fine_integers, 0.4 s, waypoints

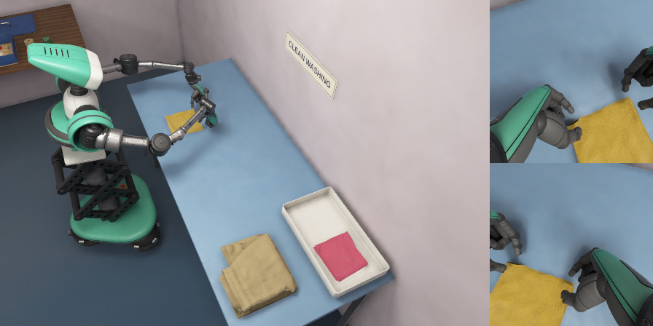R 617 -71 847, -48 43 -77, 84 -3 -54, 17, tips 14 25 124, 15 69 125, 7 44 74, -10 40 66, -21 39 59. L 623 67 846, -52 -39 -76, -83 3 55, 16, tips 15 -25 124, 15 -69 125, 6 -44 75, -10 -40 66, -21 -39 60. Base. Camera 166 -1518 2320, 28 57 -77, 91 -42 2
61731,-7072,84745,-18687,-15798,1228,1659,1444,2479,12415,1517,6925,12517,655,4352,7433,-982,4002,6624,-2141,3914,5949,62262,6722,84576,18090,-16503,-1691,1647,1500,-2485,12408,1546,-6880,12488,625,-4383,7458,-980,-4026,6608,-2149,-3897,5964,0,0,0

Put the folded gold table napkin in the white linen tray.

62225,-6991,87623,-18107,-18847,-867,1676,1469,2524,12418,1505,6880,12515,648,4333,7364,-983,4003,6628,-2110,3927,5942,62530,6754,87536,20284,-16998,1272,1631,1522,-2526,12409,1520,-6835,12485,618,-4340,7438,-982,-4030,6606,-2127,-3892,5971,9,4,0
